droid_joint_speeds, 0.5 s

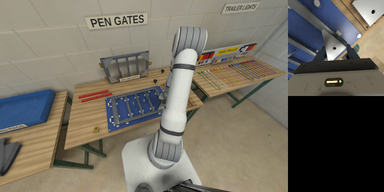R joints 30 34 131 -1 15 16, 393 -193 58, 0 0 -100, -70 -71 0, 69. Torso joints 599. Base. Camera -4 126 776, 60 -20 -78, -31 -95 0

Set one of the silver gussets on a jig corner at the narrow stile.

[0.00, 0.08, -0.01, 0.00, -0.07, 0.01, 0.47, 0.000, 0.000, 0.000, 0.000]
